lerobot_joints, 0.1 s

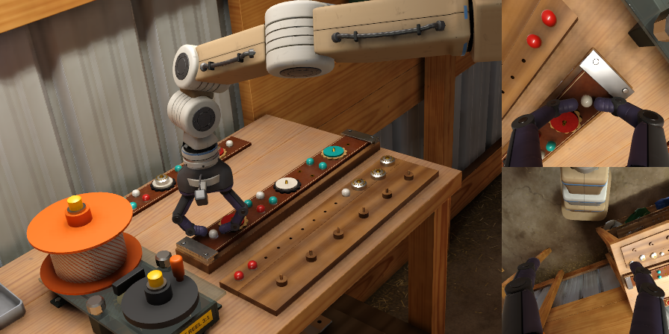R joints 136 -11 -99 91 -70 44 107, 285 16 303, 0 0 -100, 0 100 0, 126, tips 0 -74 146, 0 74 147. L joints 90 61 -125 44 -63 24 -30, 345 648 33, 0 0 -100, 34 94 0, 19, tips 0 19 130, 0 -17 130. Torso joints 578. Base. Camera -618 887 717, 83 -28 -49, -37 -92 -11
{"right_j1.pos": 135.9, "right_j2.pos": -10.7, "right_j3.pos": -98.5, "right_j4.pos": 91.4, "right_j5.pos": -69.5, "right_j6.pos": 43.9, "right_j7.pos": 106.9, "right_grip.pos": 100, "right_thumb_x.pos": 0.0, "right_thumb_y.pos": -74.4, "right_thumb_z.pos": 146.1, "right_index_x.pos": 0.0, "right_index_y.pos": 73.6, "right_index_z.pos": 146.7, "left_j1.pos": 89.7, "left_j2.pos": 60.6, "left_j3.pos": -124.6, "left_j4.pos": 44.5, "left_j5.pos": -63.4, "left_j6.pos": 23.8, "left_j7.pos": -30.1, "left_grip.pos": 15, "left_thumb_x.pos": 0.0, "left_thumb_y.pos": 19.0, "left_thumb_z.pos": 129.6, "left_index_x.pos": 0.0, "left_index_y.pos": -16.9, "left_index_z.pos": 130.4, "t1.pos": 578.3, "forward.pos": 0.0, "left.pos": 0.0, "turn_left.pos": 0.0}

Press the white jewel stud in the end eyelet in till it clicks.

{"right_j1.pos": 135.9, "right_j2.pos": -10.7, "right_j3.pos": -98.6, "right_j4.pos": 91.4, "right_j5.pos": -69.5, "right_j6.pos": 43.9, "right_j7.pos": 106.9, "right_grip.pos": 100, "right_thumb_x.pos": 0.0, "right_thumb_y.pos": -74.4, "right_thumb_z.pos": 146.1, "right_index_x.pos": 0.0, "right_index_y.pos": 73.6, "right_index_z.pos": 146.7, "left_j1.pos": 91.3, "left_j2.pos": 61.0, "left_j3.pos": -124.7, "left_j4.pos": 45.1, "left_j5.pos": -64.8, "left_j6.pos": 23.3, "left_j7.pos": -30.5, "left_grip.pos": 7, "left_thumb_x.pos": 0.0, "left_thumb_y.pos": 12.5, "left_thumb_z.pos": 129.5, "left_index_x.pos": 0.0, "left_index_y.pos": -11.6, "left_index_z.pos": 130.4, "t1.pos": 578.3, "forward.pos": 0.0, "left.pos": 0.0, "turn_left.pos": 0.0}
